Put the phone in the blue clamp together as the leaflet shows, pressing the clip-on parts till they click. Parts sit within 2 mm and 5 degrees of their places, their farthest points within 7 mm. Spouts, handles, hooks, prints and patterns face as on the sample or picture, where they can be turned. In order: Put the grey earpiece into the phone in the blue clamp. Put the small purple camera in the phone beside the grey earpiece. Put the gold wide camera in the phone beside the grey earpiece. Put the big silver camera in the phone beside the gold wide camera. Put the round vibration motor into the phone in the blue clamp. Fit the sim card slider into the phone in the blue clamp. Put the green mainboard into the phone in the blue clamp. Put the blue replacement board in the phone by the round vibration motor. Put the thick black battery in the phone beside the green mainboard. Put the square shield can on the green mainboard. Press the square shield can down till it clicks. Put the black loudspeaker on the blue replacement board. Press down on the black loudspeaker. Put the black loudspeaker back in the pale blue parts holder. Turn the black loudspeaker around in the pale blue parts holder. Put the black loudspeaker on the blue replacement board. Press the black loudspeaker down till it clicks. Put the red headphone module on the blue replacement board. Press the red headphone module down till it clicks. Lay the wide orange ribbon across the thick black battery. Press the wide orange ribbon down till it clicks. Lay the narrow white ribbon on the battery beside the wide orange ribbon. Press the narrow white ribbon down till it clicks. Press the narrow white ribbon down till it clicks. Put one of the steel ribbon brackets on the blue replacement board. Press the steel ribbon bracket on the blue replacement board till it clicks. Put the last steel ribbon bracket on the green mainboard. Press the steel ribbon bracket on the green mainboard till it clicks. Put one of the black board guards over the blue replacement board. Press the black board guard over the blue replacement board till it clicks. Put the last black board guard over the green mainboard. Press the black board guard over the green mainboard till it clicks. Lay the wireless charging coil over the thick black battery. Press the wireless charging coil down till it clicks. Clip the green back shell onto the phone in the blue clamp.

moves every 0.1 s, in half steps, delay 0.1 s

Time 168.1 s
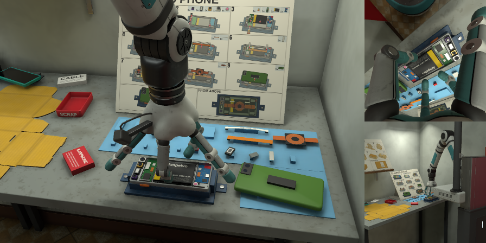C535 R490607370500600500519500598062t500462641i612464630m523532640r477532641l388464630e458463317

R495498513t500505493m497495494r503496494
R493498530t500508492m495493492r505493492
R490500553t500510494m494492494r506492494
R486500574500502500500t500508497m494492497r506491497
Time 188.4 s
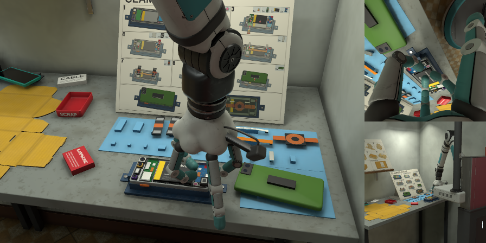C535 R503605361495600506400495502021t500482632i609465633m511515633r489516633l390464632e464462310

R477496479497438494500
R477496479497438494500l499500499
R478496482496440495500i501499499
R480496482497450496500
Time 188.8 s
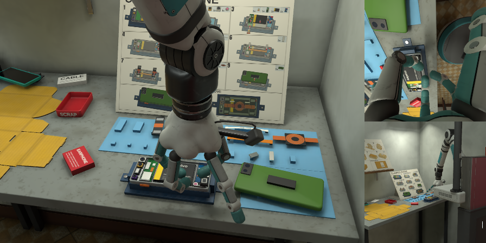C535 R498605357499600502410500457021t500482633i612464630m511515633r489515633l388463630e461460309

R487498486496464498500
R491498491498480499500
R497498496500492500500
hold
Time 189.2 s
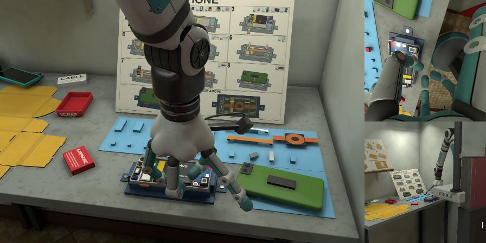C535 R495604355500600500422500437021t500482633i613463629m511515633r489515633l387463629e459459308

hold
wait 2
R499500497t500496500m502503500r498503500
R499502497t500493500m504506500r496506500
R499502497t500490500m506508500r494508500
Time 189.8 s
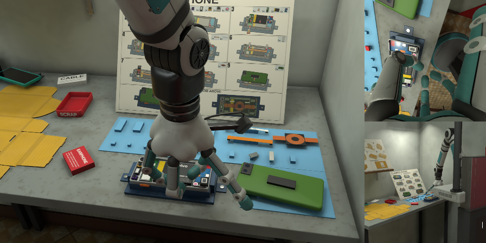C535 R495604355500600500422500437022t500481633i613463629m511515633r489515632l387463629e459459308

R499502497t500489501m507509501r494509501
R499502497t500489505m507510505r493510505
R501502498t500489509m507510509r493510509
R501502498t500490510m507510511r493510511
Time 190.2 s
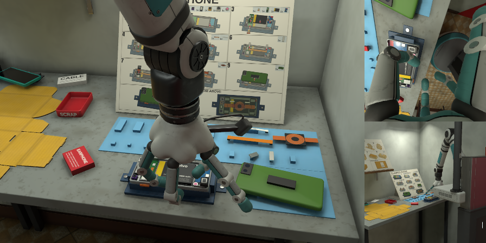C535 R495605355500600500422500437050t500466636i613463629m519526635r481527635l387463629e460459309

R501502498t500491509m506508509r495508509
R499504497t500494505m504506506r496506506
Rm502503502
R499504497r499501501
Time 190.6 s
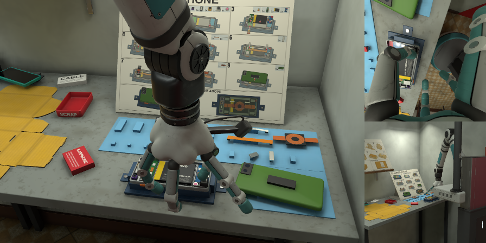C535 R495606355500600500422500437074t500456646i613463629m526537646r474537646l387463629e460460309

R501504498
R501508498t500499500
R499510497
R498514495
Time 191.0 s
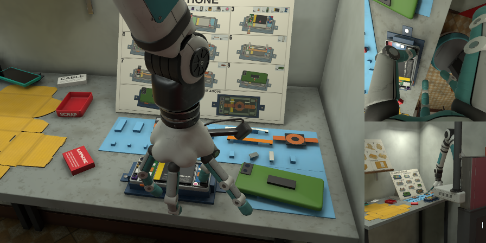C535 R495607355500600500422500437075t500455646i613463629m527537646r473537647l387463629e461460310

R498520495
R497526494t500500501
R495530493
R493534492t500500502
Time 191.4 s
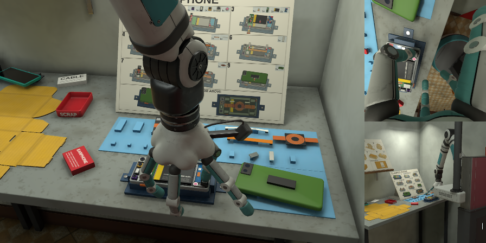C535 R496609356503600503422504438076t500454645i613463629m527537646r473537647l387463629e461461310

R491538491
R491538491t500499503
Rt500499504
hold
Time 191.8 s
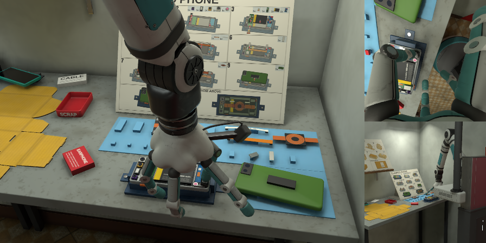C535 R496609356505600506422508438076t500455645i613463629m527537646r473537647l387463629e461460310

hold
Rt500498504
hold
Rt500498504
hold
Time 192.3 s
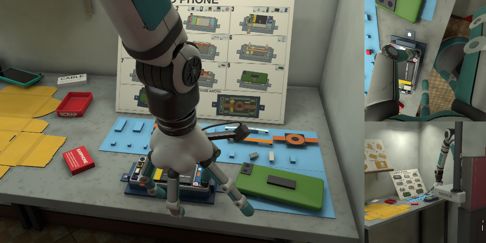C535 R496609356506600506422509438075t500455646i613463629m527537646r473537647l387463629e461460310

R491536491
R491528491
R491516491t500497503
R495506493
R496496495t500500502
